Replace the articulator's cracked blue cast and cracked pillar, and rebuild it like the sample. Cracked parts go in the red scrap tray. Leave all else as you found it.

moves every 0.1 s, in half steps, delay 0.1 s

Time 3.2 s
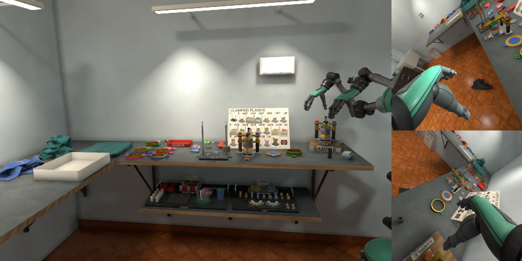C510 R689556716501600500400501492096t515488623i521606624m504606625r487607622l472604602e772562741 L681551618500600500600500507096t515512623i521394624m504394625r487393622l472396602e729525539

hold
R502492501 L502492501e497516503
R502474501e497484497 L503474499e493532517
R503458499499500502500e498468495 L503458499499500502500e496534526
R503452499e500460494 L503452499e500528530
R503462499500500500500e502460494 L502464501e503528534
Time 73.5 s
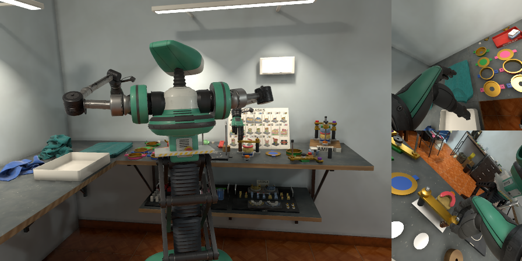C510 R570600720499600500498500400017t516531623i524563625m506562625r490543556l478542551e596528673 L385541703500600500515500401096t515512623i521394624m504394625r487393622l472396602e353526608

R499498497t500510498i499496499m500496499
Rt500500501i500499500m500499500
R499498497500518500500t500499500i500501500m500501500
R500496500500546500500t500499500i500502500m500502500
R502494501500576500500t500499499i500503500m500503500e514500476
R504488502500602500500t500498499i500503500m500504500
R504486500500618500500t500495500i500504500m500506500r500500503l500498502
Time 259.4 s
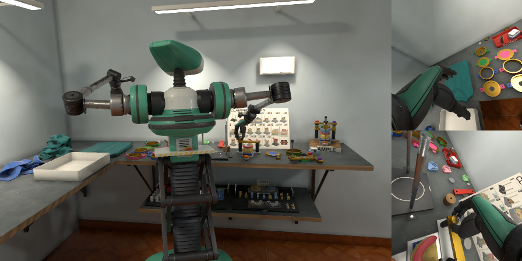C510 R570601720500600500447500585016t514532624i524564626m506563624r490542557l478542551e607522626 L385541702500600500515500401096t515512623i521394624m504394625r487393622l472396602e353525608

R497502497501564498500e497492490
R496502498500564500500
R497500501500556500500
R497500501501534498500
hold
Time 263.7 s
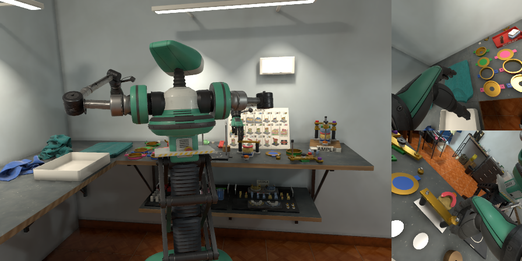C510 R570601720501600500501500400020t515528624i523564625m506563625r490541565l479539559e597536672 L385541702500600500515500401096t515512623i521394624m504394625r487393622l472396602e353526608

Rt502520493i499488496m500491497r500500497
Rr500500497l500500498
R503498499l501500498
R503498497r500500497l501501498
Rr500500497l500501498
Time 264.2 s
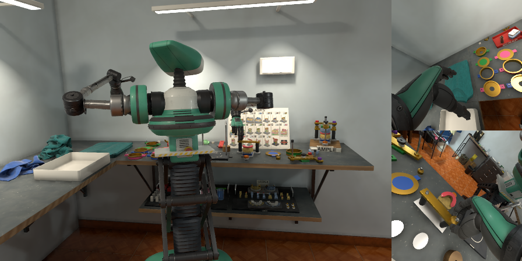C510 R570601720500600500501500400017t515530624i524562625m507561624r490540561l479539555e597536672 L385541702500600500515500401096t515512623i521394624m504394625r487393622l472396602e353526608

hold
Ri498490497m499493497r500501497l500500498
hold
Rl500501498
R501498498500510500500t504527489i497486495m500490495r499501499l500501499
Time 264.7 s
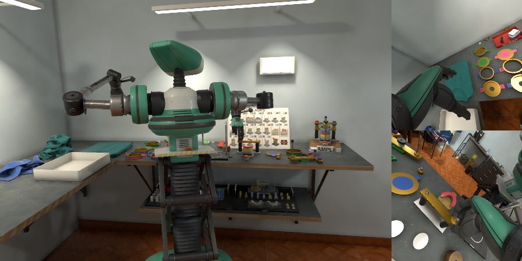C510 R570601720500600500501500400017t514530624i524562625m506561624r490541557l479540552e597536671 L385541703500600500515500401096t515512623i521394624m504394625r487393622l472396602e353526608

R501498498500526500500t505529489i497485495m500489495
R503498499500542500500t505530488i497484494m500488495r499502499l500501500
R503498499502552501500
R503498499502558501500t506529489i498485495
R503498499499562502500t506526491i499487496m499489496
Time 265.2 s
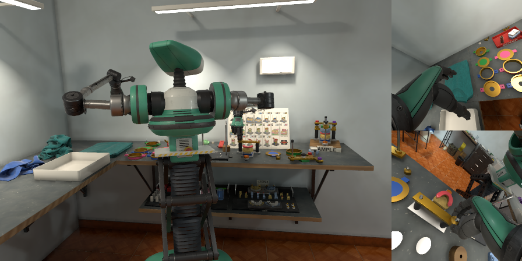C510 R570601720500600500476500403016t513530624i523562625m507561625r490543556l478542551e598536670 L385541703500600500515500401096t515512623i521394624m504394625r487393622l472396602e353526608

R503498499499554502500t506523492i499488496m499490496
R503498497500540500500t506520494i498490497m499492497
R503500497500526500500t506515496i498492497m499494498
R503500497500522500500t506512497i498494498m500496498
R503500499500522500500t505510498i499495498m500497499
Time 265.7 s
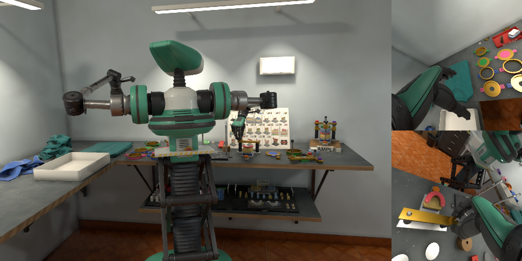C510 R570601720500600500441500420017t513529624i524562625m506561625r490543556l478542551e601535664 L385541703500600500515500401096t515512623i521394624m504394625r487393622l472396602e353526608

R503498499500522500500t505511497i499494498
R503498497500530500500t505516495i499491497m500494498
R503500497500544500500t505520494i499489497m500492497
R503500497500556500500t506522493i498488496m500491496
R504500495500560500500t506523492i498487496m499490496
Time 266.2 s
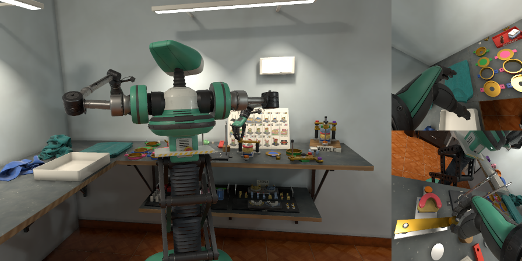C510 R570601720500600500422500437017t514530624i524562625m506561625r490543556l478542551e603535660 L385541703500600500515500401096t515512623i521394624m504394625r487393622l472396602e353526608

R504498495500562500500
R502498494500562500500t506521493i498488496m499491496
R502500494499562502500t506520494m500492497
R502500494499562502500t506518494i498489496m500493497
R502500494500554500500t506517495
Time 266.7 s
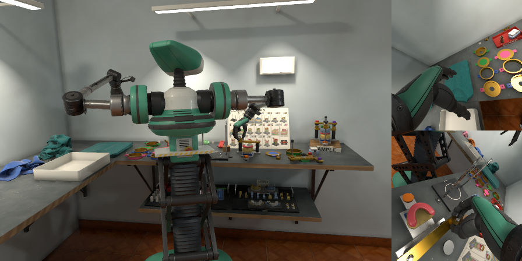C510 R570601720500600500401500484016t514530624i524562626m505561625r490543556l478542551e606531649 L385541703500600500515500401096t515512623i521394624m504394625r487393622l472396602e353526608

R502500494500540500500t506515496i498491497m500494498
R502500494500526500500
R500500494500522500500
R500500494500522500500t506514496
R500500494500522500500
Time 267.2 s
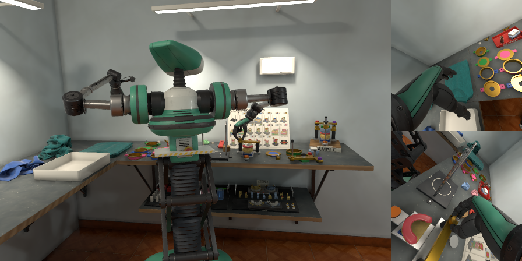C510 R570601720500600500401500517017t514530624i523563626m505562625r490543556l478542551e608528641 L385541703500600500515500401096t515512623i521394624m504394625r487393622l472396602e353526608

R501498498500496500500
hold
hold
hold
hold
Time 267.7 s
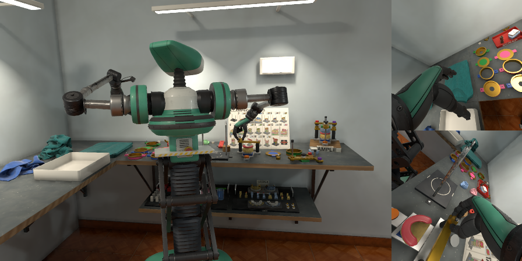C510 R570601720500600500402500519017t516530624i523563626m505561625r490543556l478542551e608528640 L385541703500600500515500401096t515512623i521394624m504394625r487393622l472396602e353526608

R498498499500514500500t503514496m500496498
R496498498499528502500t503513496
R496498498499540502500i499491497
R496498498500544500500t504514496
R498498499500548500500t505517495i499490497m500495498
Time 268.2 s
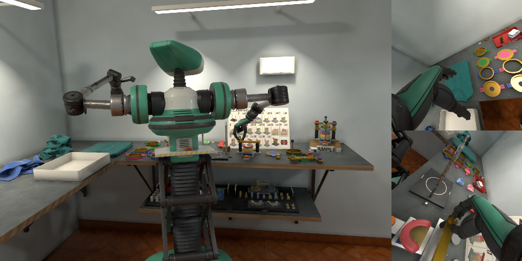C510 R570601720500600500406500534017t514529624i523562625m505561625r490543556l478542551e608527637 L385541703500600500515500401096t515512623i521394624m504394625r487393622l472396602e353526608

R498498499500548500500t506520493i498489496m500494497
R498498499500550500500m500493497
R498498499502546501500
R500500500500492500500t507520494
hold
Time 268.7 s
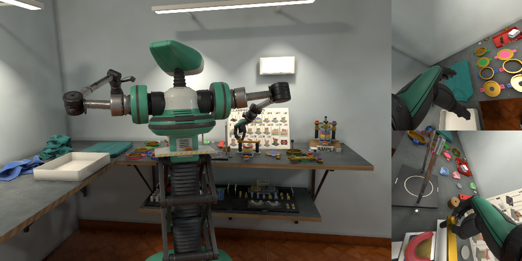C510 R570601719500600500428500569016t513530624i523561625m506561625r490543556l478542551e607522629 L385541702500600500515500401096t515512623i521394624m504394625r487393622l472396602e353526608

hold
hold
hold
R498498499t504515495i499491497m500496498
Rt501505499i500497499m500498499
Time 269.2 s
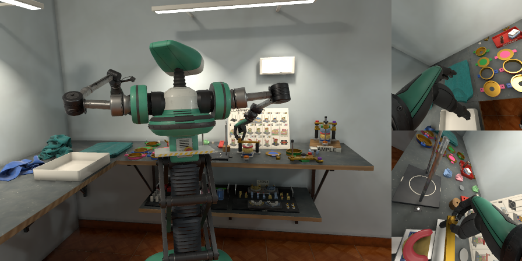C510 R570601720500600500420500560016t515530624i523562625m506560625r490543556l478542551e607523631 L385541702500600500515500401096t515512623i521394624m504394625r487393622l472396602e353526608

R500496500t500499500i500501500m500501500
Rt500499500m500501500
Rt500498500i499502500m500502500
Rt500498500i500502500m500502500
R500492500t500495500i500506500m500507500r500499501l500499501
R500482500500498500500t500490500i500511500m500513500r500499502l500500503
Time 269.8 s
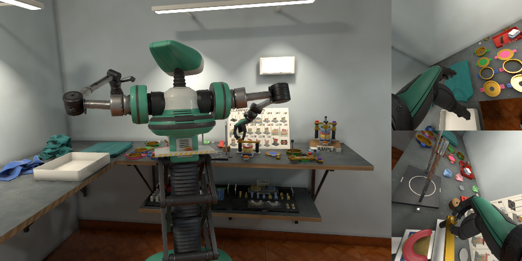C510 R570600720500600500420500561022t515527624i523565625m506563625r490543556l478542551e607523631 L385541702500600500515500401096t515512623i521394624m504394625r487393622l472396602e353526608

R497468501500494500500t500486500i500515500m500517500r500498506l500499504
R495458502500484500500t501483500i500517500m500519500r500499504l501498506
R487458510500464500500t501482500i500518500m500518500r501497504
R482468518500444500500t500484500i500516500m500516500r500499505l501499502
R474480526500422500500l500500502
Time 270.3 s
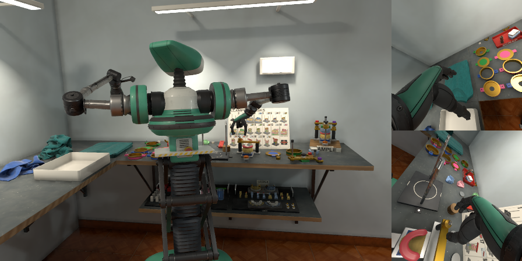C510 R568592721500600500411500546069t515505625i524589626m506588625r490540562l478539558e608524632 L385541702500600500515500401096t515512623i521394624m504394625r487393622l472396602e353526608

R470488531500408500500
R468494530500408500500
R472496525500418500500r500500501l501500501
R480496518500438500500
R487496512501458498500
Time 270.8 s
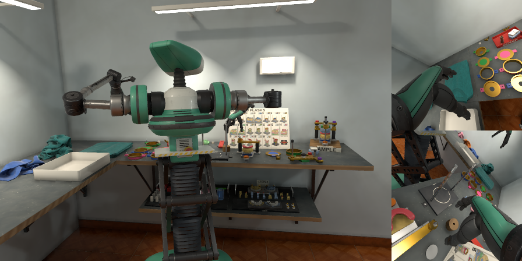C510 R561589728499600500403499475083t515497624i524596626m506596625r490540566l478540559e605533656 L385541703500600500515500401096t515512623i521394624m504394625r487393622l472396602e353526608

R493498506501480498500
hold
R501500498
hold
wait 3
Re498516499
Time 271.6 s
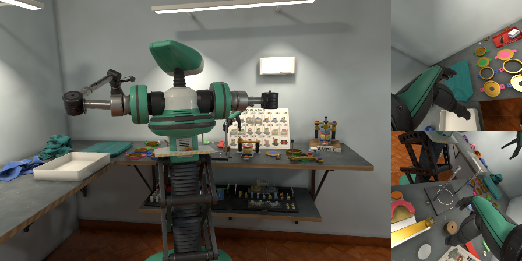C510 R560589729500600500407500462083t515497624i524596626m506596625r490540566l479540560e602535662 L385541702500600500515500401096t515512623i521394624m504394625r487393622l472396602e353526608

hold
Re498524499
Re497524501
Re497526501
Re496526500
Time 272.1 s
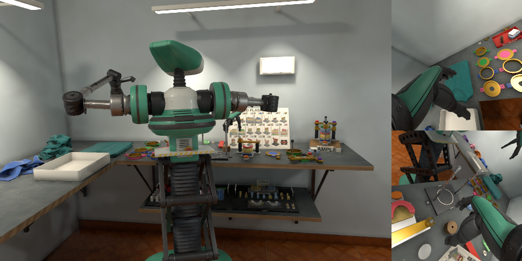C510 R560589729500600500407500462083t515497624i524596626m506596625r490540566l479540560e602540662 L385541702500600500515500401096t515512623i521394624m504394625r487393622l472396602e353526608

Re493534501
Re491538501
Re490540504
R502500501e485548505
Re481556505
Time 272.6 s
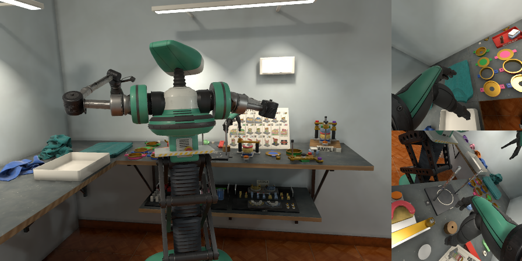C510 R560589729500600500407500462083t515497624i524596626m506596625r490540566l479540560e600548662 L385541702500600500515500401096t515512623i521394624m504394625r487393622l472396602e353526608

Re475560507
R501500498e468564510
Re465560512
hold
R500500500
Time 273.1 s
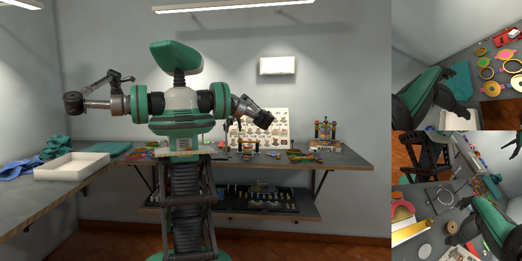C510 R560589729500600500407500462083t515497624i524596626m506596625r490540566l479540560e593563663 L385541703500600500515500401096t515512623i521394624m504394625r487393622l472396602e353526608

hold
hold
R513498490
R529498477e530470469
R552498457e552438441
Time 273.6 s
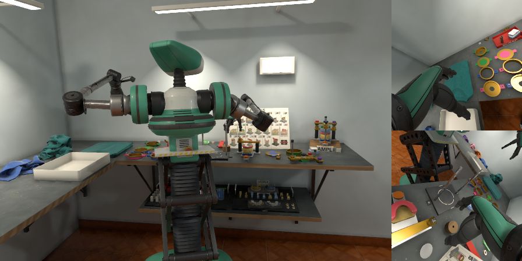C510 R561589728500600500408500462083t515497624i524596626m506596625r490540566l479540560e593564663 L385541703500600500515500401096t515512623i521394624m504394625r487393622l472396602e353526608

R572500441500498500500e554432427
R582502432e535464426
R585506429e514506430
R591512425498498499500e505516429
R601520418e506502422
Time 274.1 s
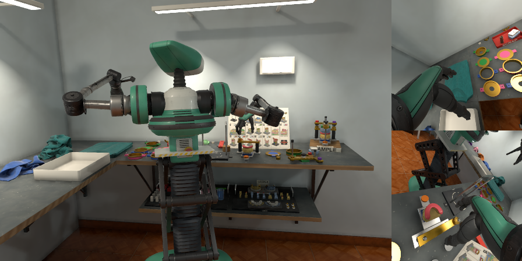C510 R580590713500600501408500461083t515497624i524596626m506596625r490540566l479540560e603555647 L385541702500600500515500401096t515512623i521394624m504394625r487393622l472396602e353526608

R605524413e508486423
R607526412498498499500e507476430
R607528414e507466436
R606528416e504470448
R595532422e500482459
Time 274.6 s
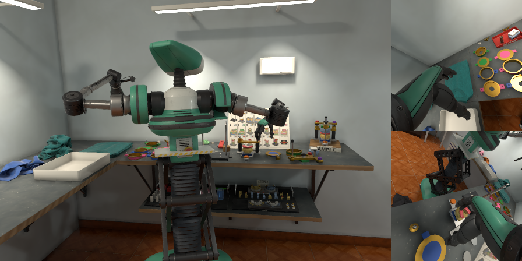C510 R607596692499600501409500459083t515497624i524596626m506596625r490540566l479540560e605552629 L385541702500600500515500401096t515512623i521394624m504394625r487393622l472396602e353526608

R579542435498498499500
R556552454
R530558474
R513552490
R503538497
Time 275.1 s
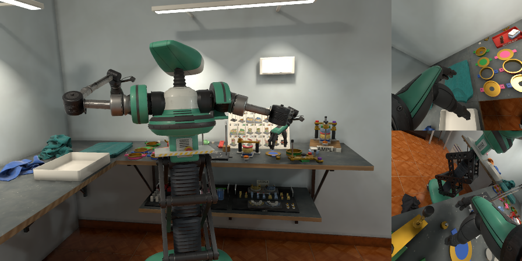C510 R622607680499600500409499458083t515497624i524596626m506596625r490540566l479540560e604550623 L385541702500600500515500401096t515512623i521394624m504394625r487393622l472396602e353525608

R501522498
hold
R500502500
R500500500
hold
hold
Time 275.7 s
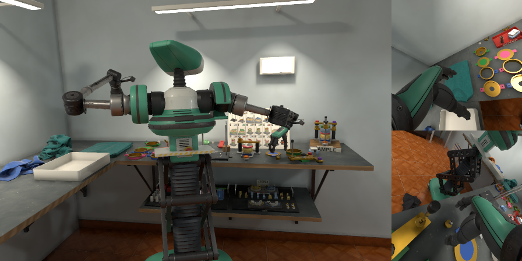C510 R622612680500600500409500458083t515497624i524596626m506596625r490540566l479540560e604551623 L385541702500600500515500401096t515512623i521394624m504394625r487393622l472396602e353525608

hold
hold
R499500502
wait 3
R497514501t500502500i500498500m501497500
R497528503t500508500i500492500m501491500
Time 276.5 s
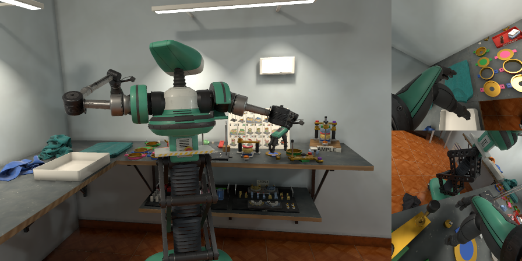C510 R622612680500600500409500459083t515497624i524596626m506596625r490540566l479540560e604551624 L385541702500600500515500401096t515512623i521394624m504394625r487393622l472396602e353525608

R498542506t500511500i500489500m500488500
R498548506t500511500i500489500m500488500e502498512
R498542504t500511500i500489500m500488500
R500526500t500510500i500488500m500488500
R500510500t500510500i500488500m500488500
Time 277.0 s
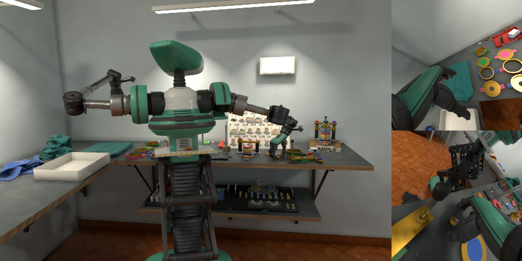C510 R621622681500600499409500458053t515512625i524581626m506579625r490540566l479540560e605551626 L385541702500600500515500401096t515512623i521394624m504394625r487393622l472396602e353526608

Rt500509500i500488500m500488500
Rt500510500i500487500m500488500
R500500500t500510500i500494500m500495500
Rt500510500i500494500m500496500
Rt501505499i500496499m500497499r500500499
